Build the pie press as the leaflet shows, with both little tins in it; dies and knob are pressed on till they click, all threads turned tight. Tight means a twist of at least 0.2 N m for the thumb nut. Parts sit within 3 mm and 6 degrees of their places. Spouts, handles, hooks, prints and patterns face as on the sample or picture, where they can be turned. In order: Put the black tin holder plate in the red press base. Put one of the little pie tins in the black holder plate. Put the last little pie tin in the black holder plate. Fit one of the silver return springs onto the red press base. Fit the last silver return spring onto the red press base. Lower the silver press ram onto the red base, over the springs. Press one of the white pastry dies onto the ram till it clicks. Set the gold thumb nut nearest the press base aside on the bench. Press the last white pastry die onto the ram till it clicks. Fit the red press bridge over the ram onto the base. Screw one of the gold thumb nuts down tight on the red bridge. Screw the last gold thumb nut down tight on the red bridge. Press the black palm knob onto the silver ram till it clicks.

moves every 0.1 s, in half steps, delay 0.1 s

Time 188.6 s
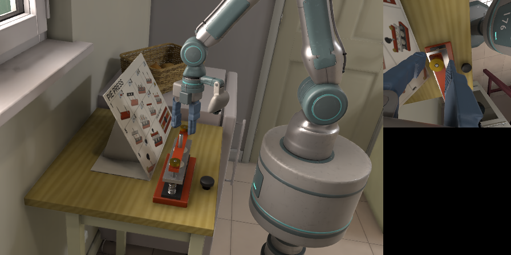C528 R516644510508600495587491451046e573507510

R503498524502374499500
R498498524502374500500
R492498523502376500500
R486498518502386501500
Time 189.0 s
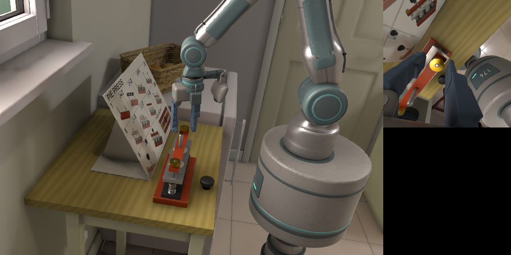C528 R517644515509600503593490536046e573507510

R486498510502400501500
R487498501501426501500
R491498494501454502473
R495498494501476502500
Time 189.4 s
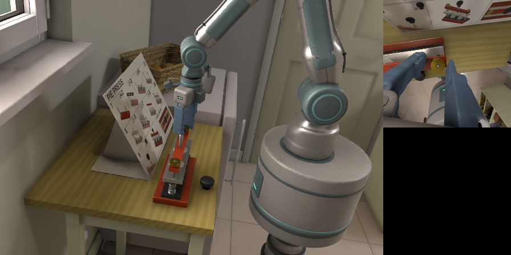C528 R514644517505600508547491588046e573507509

hold
hold
R502498499
hold
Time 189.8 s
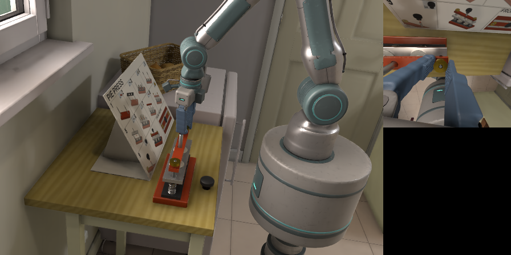C528 R513644517503600509537490592027e573507509

hold
R504498499498524501500
R509498494498562501500
R512498492498596501500
